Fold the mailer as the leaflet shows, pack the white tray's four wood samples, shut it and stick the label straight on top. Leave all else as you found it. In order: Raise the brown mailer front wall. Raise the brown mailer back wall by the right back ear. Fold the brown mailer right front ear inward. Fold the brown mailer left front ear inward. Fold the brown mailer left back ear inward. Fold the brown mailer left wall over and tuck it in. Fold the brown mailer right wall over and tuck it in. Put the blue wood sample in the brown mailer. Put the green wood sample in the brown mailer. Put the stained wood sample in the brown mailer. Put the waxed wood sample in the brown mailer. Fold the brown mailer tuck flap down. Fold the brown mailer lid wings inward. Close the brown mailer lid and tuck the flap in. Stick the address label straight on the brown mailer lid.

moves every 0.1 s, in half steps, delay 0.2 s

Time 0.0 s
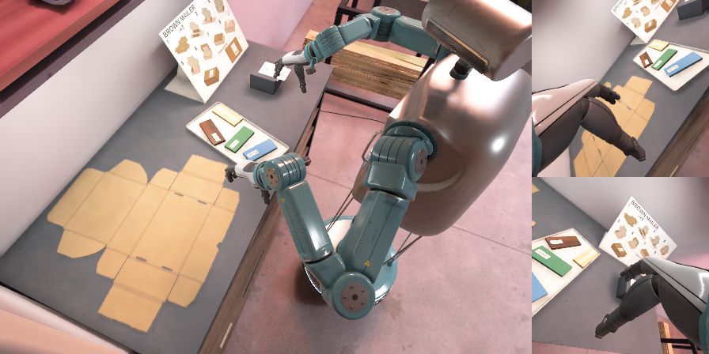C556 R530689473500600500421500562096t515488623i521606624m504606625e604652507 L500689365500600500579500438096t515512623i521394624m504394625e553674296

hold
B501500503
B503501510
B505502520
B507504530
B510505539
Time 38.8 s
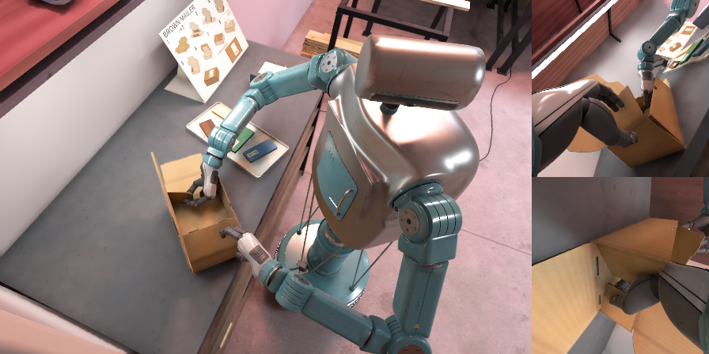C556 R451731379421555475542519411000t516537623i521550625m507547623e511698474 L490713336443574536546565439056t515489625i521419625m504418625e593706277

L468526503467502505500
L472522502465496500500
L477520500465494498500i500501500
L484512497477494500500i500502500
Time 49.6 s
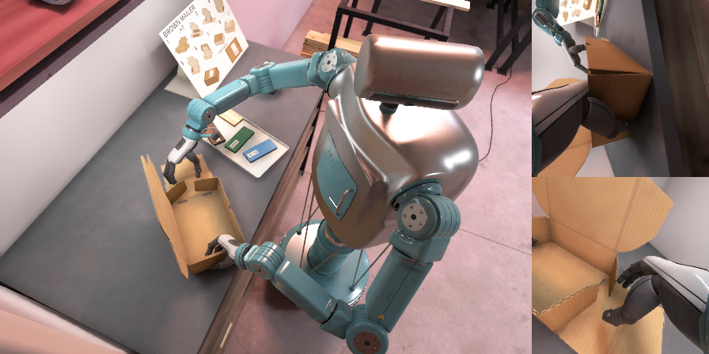C556 R449728395517591462414495450060t515509624i521585625m504585625e510693480 L476734330441576473542501409003t515467624i521449625m506448625e571706282

R530504432t501488500i501513500
R530504434t502491499i501508499
R526504437t502494499i501507498
R515502461
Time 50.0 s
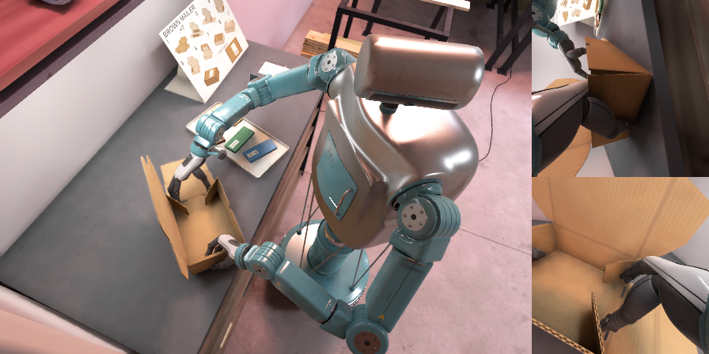C556 R456728380518591461409500459092t514494624i520601625m504601625e508698470 L476734330441576473542501409003t515467624i521449625m506448625e571706282

R502500492t502497499i500502500
R483500537t501499499i500499500
R466498574
R459496592t500500499
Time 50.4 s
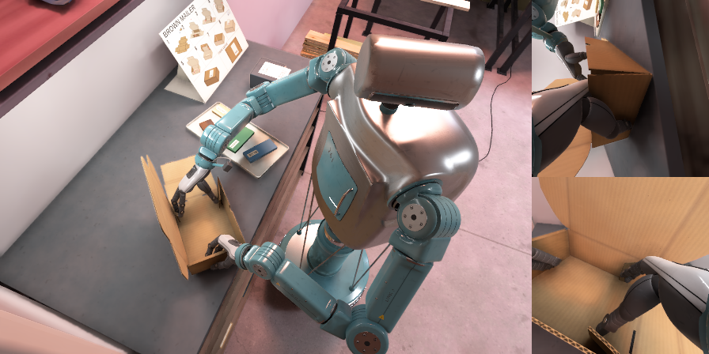C556 R460728372518590461409500458096t515489623i521604625m504602625e508700464 L476734330441576473542501409003t515467624i521449625m506448625e571706282

R460496595t499506502i500496500m500497500
R468498595491492502500t499513502i500491500m500491500
R476500599483484501500t499517501i500487500m500488500
R479500602479482502500t500512500i500488500m500488500
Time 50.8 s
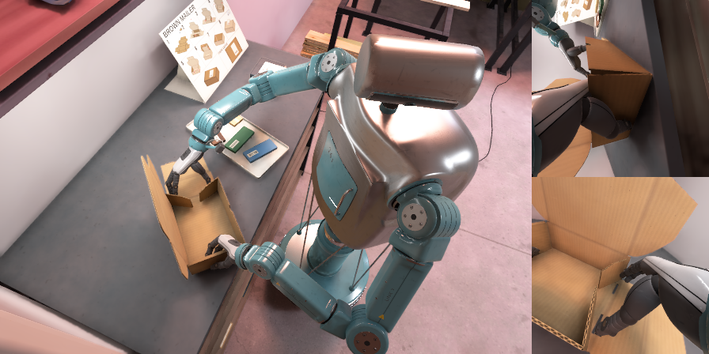C556 R453728390518590461409500458096t516490623i521601625m504602625e510695476 L476734330441576473542501409003t515467624i521449625m506448625e571706282

R481500601476482504500t500509499i500494500m500489500
R481502601476480504500t500504500i500494500m500495500
R479500600476480504500t500501500i500499500m500499500
R480500598476478504500t500513500i500491500m500497500
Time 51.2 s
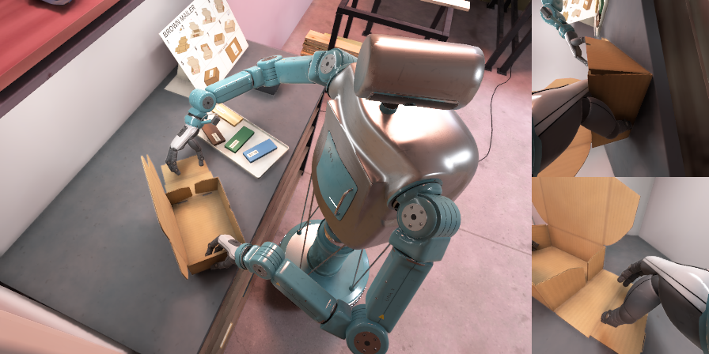C556 R448727411521584451415491448065t515507624i521587625m504587625e516690490 L476734330441576473542501409003t515467624i521449625m506448625e571706282

R482502591478480504500t500502500i500498500m500498500
R488500555486488504500t500507500i500494500m500496500
Rt500496500i500502500m500499500
R499502498500498500500
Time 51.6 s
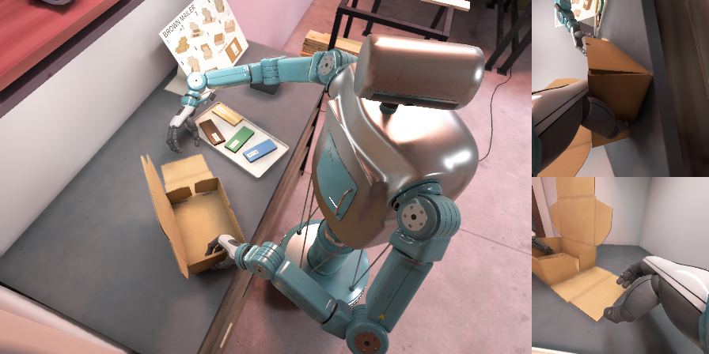C556 R444727432527575440424479439052t515515624i521580625m504583625e517691490 L476734330441576473542501409003t515467624i521449625m506448625e571706282

R499502498t500496500
hold
L502520494
R502500499 L502518492504500507500
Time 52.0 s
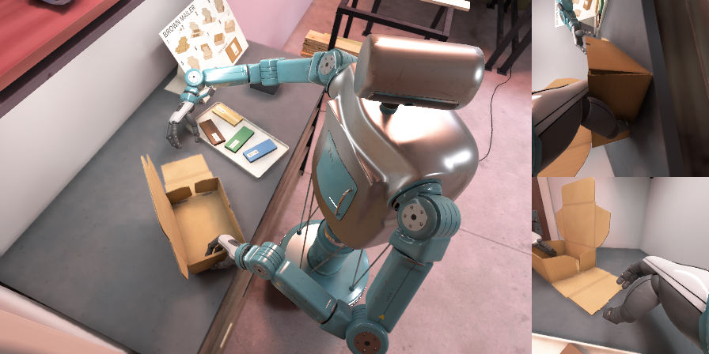C556 R444727434528574439425477438056t515512624i521582625m504582625e517691489 L476734330441576473542501409003t515467624i521449625m506448625e571706282

R504500499 L503518490513500512500
R504500499 L503518488518502516500
R506504493 L503518488517502513500
R515516469 L502518492509500511500
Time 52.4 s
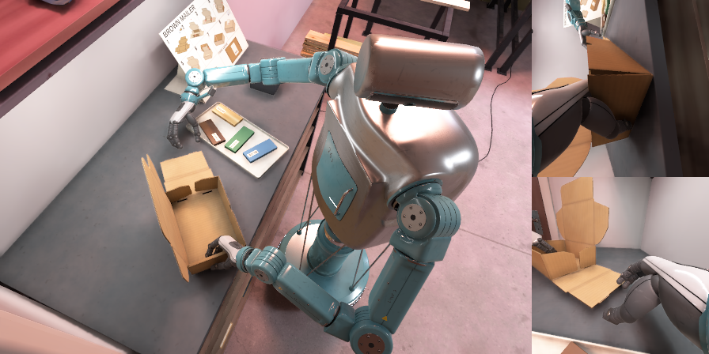C556 R445727434528574439425477438056t515511624i521582625m504582625e517691490 L476733330438576479542509410003t515467624i521449625m506448625e573706281

R524524446500502500500 L502520494500500506500
R518516457500500508500 L501520498487500501500
R507500481499496518500 L498520501478500496500
R500492494498494522500 L498520501473500494500
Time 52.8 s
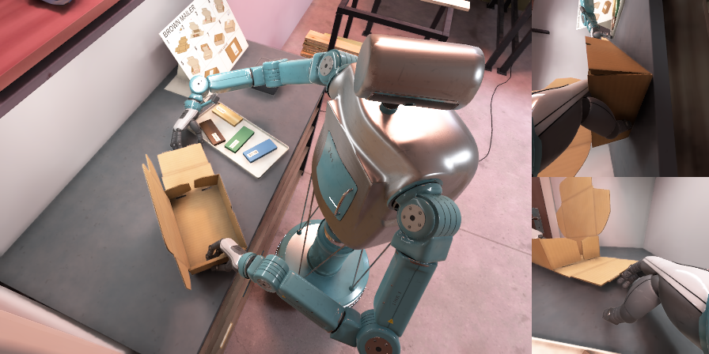C556 R448730427527575439425476438056t515511624i521582625m504582625e520693490 L476733329436575484542517411003t515467624i521449625m506448625e577705279

R500490494498492522500i501501500 L498520501473500494500
R503478490497484524500 L500520500482500497500
R507466483497476524500e488494497
R512454472497474526500 L501518496
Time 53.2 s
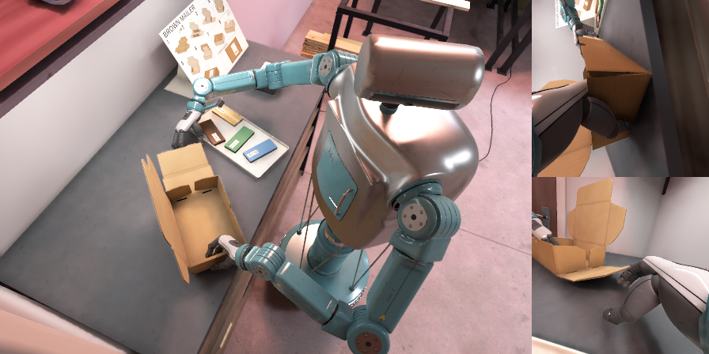C556 R449728425518577439433464435056t515511624i521582625m504582625e522695490 L476734330440575473542500409003t515467624i521449625m506449624e572706281

R516452465496476528500
R520452458496478530500
R520458452495478532500
R522464446495480532500
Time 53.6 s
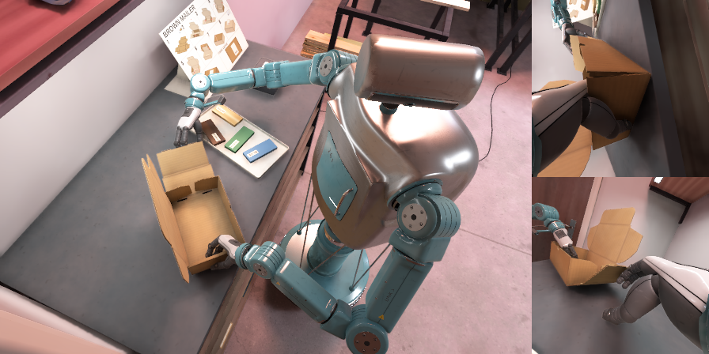C556 R452718419513579440455450426056t515511624i521583625m504582625e521695490 L476734330440575472542499409003t515467624i521449625m506449624e571706281

R523470442493480531500
R526478439496480530500
R526486437496480530500
R526500437496480530500
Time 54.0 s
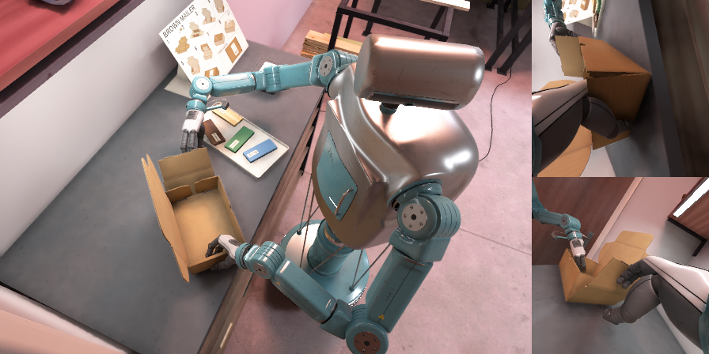C556 R456711408503578438479440423056t515511624i521583625m504582625e520697487 L476734330440575472542499409003t515467624i521449625m506449624e571706282

R524510438494480529500
R523516440494480529500e495520467
R519518441496482530500
R506524450502482530500
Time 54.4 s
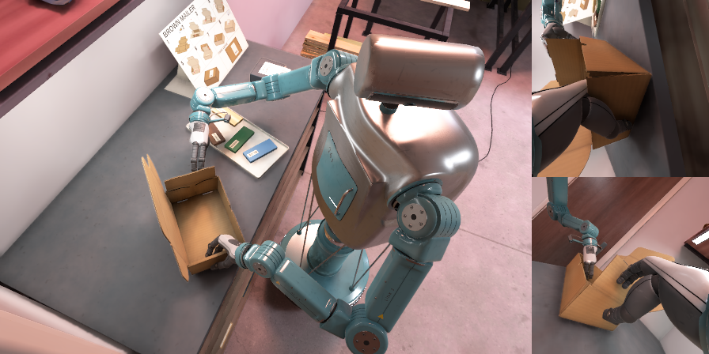C556 R462711395495575435505435424056t515511624i521582625m504582625e519702481 L476734330440575471542499409003t515467624i521449625m506449624e571706282

R491530460506484531500i500503501
R482530468512490531500i500503501
R482526474516498530500
R483520479521504529500
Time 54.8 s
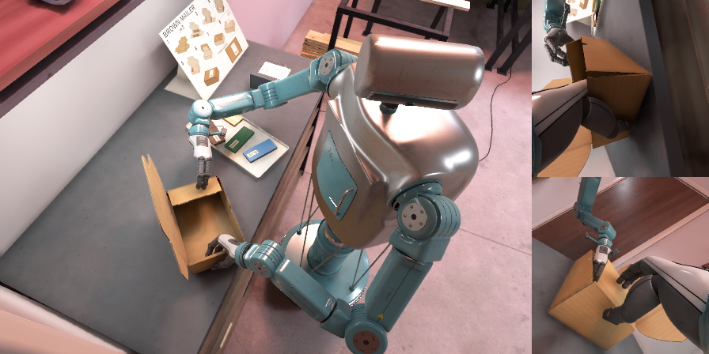C556 R462715385486574434529439426057t515511624i521584626m504582625e517704473 L475734330441575471542498409003t515467624i521449625m506449624e571706282

R487518482524506526500i500499500
R491510489516506515500i500498500
hold
Ri500497499
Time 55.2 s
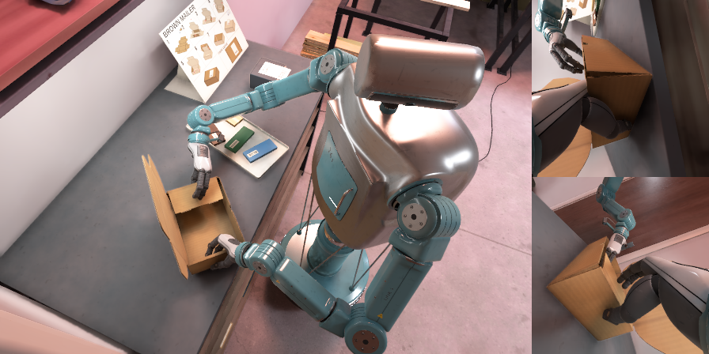C556 R458719381470578446538458418058t515511624i521585626m504582625e514703471 L475734330441575470543498410003t515467624i521449625m506448624e571706282

R498504499500500500500
Ri500497499
Ri500497500
Ri500497500
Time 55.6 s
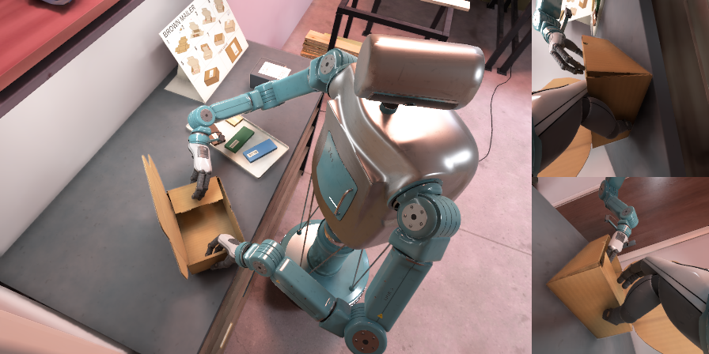C556 R458720382469579447537459417058t515511624i521584625m504582625e514703471 L475734330441575470543498410003t515467624i521449625m506448624e571706282

R497506497507502506500i500494500m500495500
R496516493518506518500
R494524492524506524500m500495500
R491528493526504524500i500501500m500495500
R489528495531502521500t500507500i500496500m500499500
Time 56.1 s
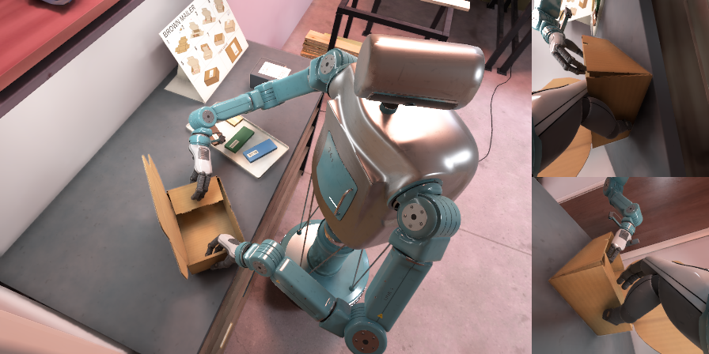C556 R458721381463580452538466414054t515511624i521581625m504579625e514702472 L475734330441575470543498410003t515467624i521449625m506448624e571706282

R491524493534502520500
R493518494534500518500t500507500i500494500m500500499
R495514496535500516500t500505499i500494500m500497499
R496510499536500519500t500505499i500494500
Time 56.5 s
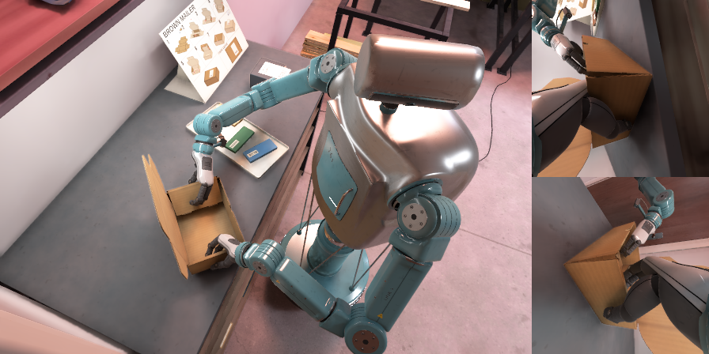C556 R456726381449581470540491409047t515515625i521579625m504576625e511701471 L475734330441575470543498410003t515467624i521449625m506448624e571706282

R497510497536500519500t500504499m500497500
R497510497534500518500t500503500i500496500m500497501
R498510499534498518500t500504500i500496500m500497501
R498506499527498514500t500505500i500496500m500497500
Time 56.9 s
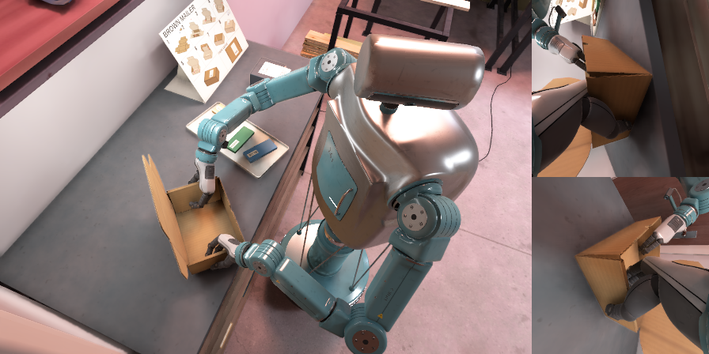C556 R455728381438578491539521410038t515521624i521574625m504573624e507698466 L475734330441575470543498410003t515467624i521449625m506448624e571706282

R498502501t500506499i500495499m500496499
R497500503t500508499i500494499m500496499
R494500505t500508499i500493499m500496500
R494500507t500507499i500491499m500497500 Lm499508496
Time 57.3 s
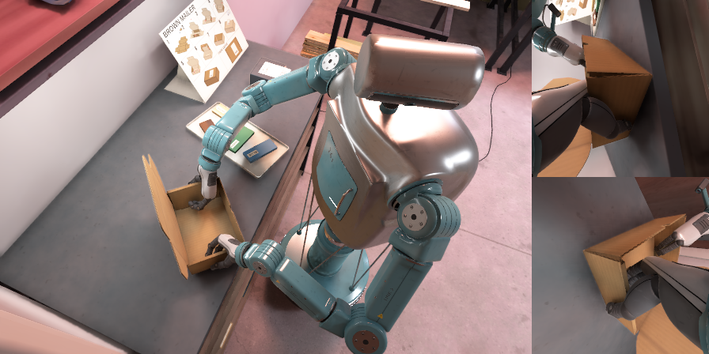C556 R454729382431572504537540416031t516524624i521571625m504569625e504697462 L475734330441575471543498410003t515467624i521449625m506448624e571706282

R494500507t500508499i500489498m500497500
R493498509t500508498i500486497m500496499
R493498510t500509498i500485497
R491500510m500495498
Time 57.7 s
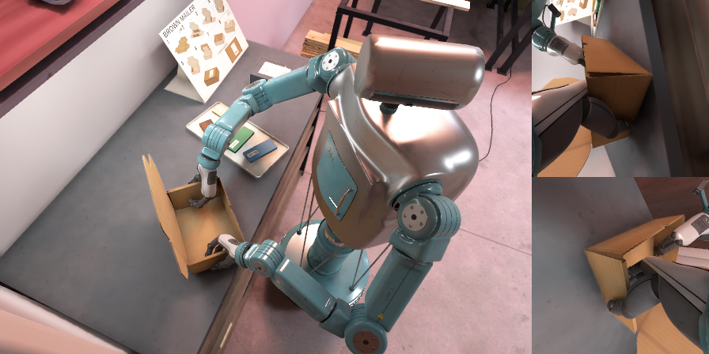C556 R454729383431572503537539416026t516528623i521572626m504566625e504697463 L476734330441575471542498409003t515467624i521449625m505448625e571706282

Rt500509497i500484496
R491502508t500509497i500483495m500494498
Rt500510497
Ri499484496
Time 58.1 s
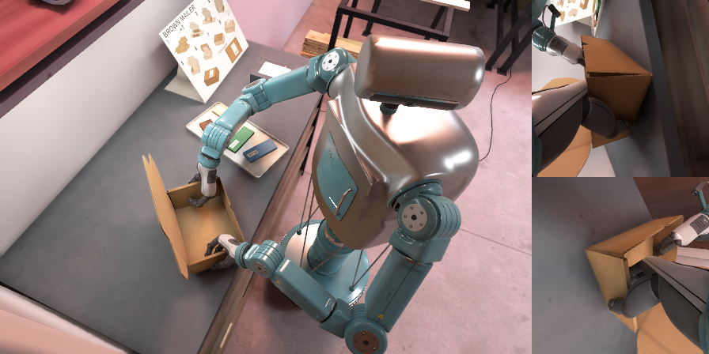C556 R454728383431572503538539416023t516530623i521571626m504565624e504696463 L476734330441575471542499409003t515467624i521449625m505448625e571706282

Rt501512497i499483496m500494499
Rt501512497
Rt501514496i500483495m500494498
Rt502515496i499483495m500494498
